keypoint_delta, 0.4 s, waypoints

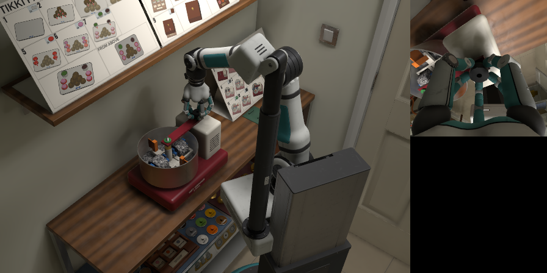R -29 1180 1423, 1 100 0, 85 -1 -53, 37, tips 0 -27 146, 26 -8 147, 16 22 146, -14 21 146, -24 -8 146. Base. Camera 2286, 0 68 74, 100 0 0

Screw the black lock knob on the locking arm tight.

R499500500482500476521499523t500496500i505498500m503504500r496504500l494498501
